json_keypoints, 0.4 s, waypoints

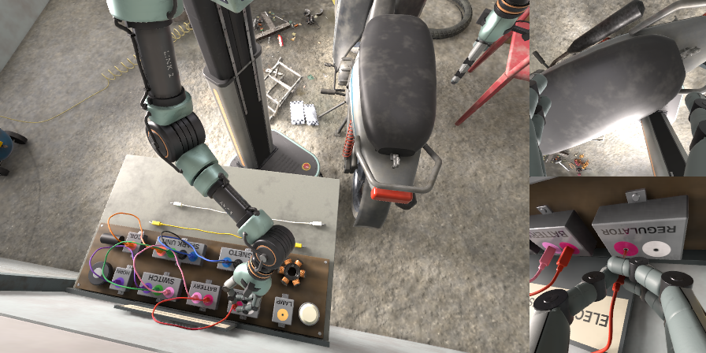R 399 -550 79, -5 -65 -76, 93 24 -27, 0, tips 0 -8 145, 12 -1 142, -12 12 147. L 502 326 221, 0 0 -100, 0 -100 0, 126, tips 0 75 145, 12 -74 147, -12 -74 147. Base. Camera 501 -447 844, -32 24 -91, 76 64 -10
{"right": {"points": [405.4, -472.3, 170.2, 389.6, -552.3, 81.5, 408.2, -547.6, 76.2], "thumb": [0.0, -8.1, 144.6], "index": [11.5, -0.9, 142.4], "middle": [-11.5, 11.9, 147.3]}, "left": {"points": [501.9, 326.1, 340.8, 501.6, 253.0, 220.8, 501.7, 399.1, 220.7], "thumb": [0.0, 75.1, 145.4], "index": [11.5, -74.1, 146.5], "middle": [-11.5, -74.1, 146.5]}, "base": [0.0, 0.0, 0.000]}

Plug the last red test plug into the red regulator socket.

{"right": {"points": [404.5, -472.0, 160.6, 388.6, -551.9, 71.9, 407.3, -547.2, 66.6], "thumb": [0.0, 0.7, 140.7], "index": [11.5, -2.4, 142.2], "middle": [-11.5, -4.9, 139.4]}, "left": {"points": [501.9, 326.1, 340.8, 501.5, 252.9, 220.9, 501.5, 399.0, 220.8]}}
